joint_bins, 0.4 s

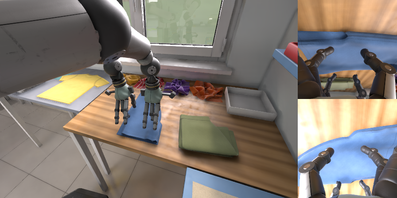R joints 96 -11 -125 53 -66 21 -64, 626 27 49, 5 -6 -100, -75 -66 0, 59, tips 0 -39 145, 23 103 129, 0 37 147, -23 103 129. L joints 93 36 -111 104 -58 -6 17, 540 127 42, 15 -17 -97, 76 65 0, 58, tips 0 39 145, 23 -102 129, 0 -37 146, -23 -103 129. Torso joints 679. Base. Camera 358 -384 482, 40 71 -58, 85 -52 -5

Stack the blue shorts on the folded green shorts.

127 127 128 127 128 128 128 120 128 128 128 128 128 128 128 128 128 128 128 128 127 128 128 127 128 128 127 120 128 128 128 128 128 128 128 128 128 128 128 128 128 128 128 128
